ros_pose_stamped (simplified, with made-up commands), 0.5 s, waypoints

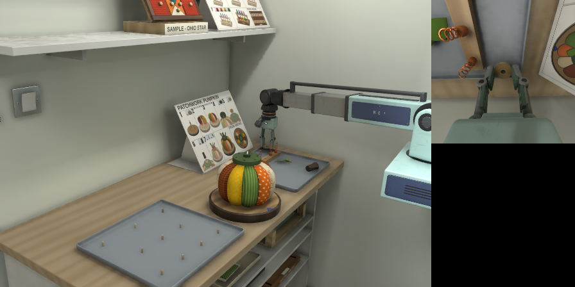R 755 -209 44, 0 0 -100, 100 0 0, 34. Base. Camera -81 1462 661, 53 -79 -32, -82 -56 2
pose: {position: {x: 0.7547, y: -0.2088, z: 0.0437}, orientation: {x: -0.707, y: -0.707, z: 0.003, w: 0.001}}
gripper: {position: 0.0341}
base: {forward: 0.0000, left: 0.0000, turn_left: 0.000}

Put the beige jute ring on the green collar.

pose: {position: {x: 0.7264, y: -0.1326, z: 0.1448}, orientation: {x: -0.707, y: -0.707, z: 0.003, w: 0.001}}
gripper: {position: 0.0001}
base: {forward: -0.0002, left: 0.0000, turn_left: 0.000}
